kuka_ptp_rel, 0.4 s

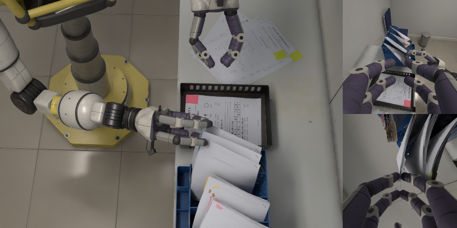R joints 23 -7 -39 99 -147 15 15, 759 263 1011, 62 73 29, -29 56 -78, 0, tips 30 -11 236, 29 15 236, -29 9 236, -29 -10 236. L joints -41 102 73 142 -100 68 -36, 595 371 1155, 76 -21 -62, -27 -96 0, 25, tips 30 25 235, 29 -25 235, -29 -25 235, -29 26 234. Torso joints 538. Camera 1298 -54 2491, -39 15 -91, 36 93 0

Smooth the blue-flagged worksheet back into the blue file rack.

R: PTP_REL {A1 -0.08, A2 -0.70, A3 0.74, A4 -0.50, A5 -1.53, A6 0.84, A7 -0.97}
R: GRIP(0.0)
L: PTP_REL {A1 0.00, A2 0.07, A3 -0.02, A4 -0.02, A5 -0.01, A6 -0.02, A7 0.04}
L: GRIP(25.5)
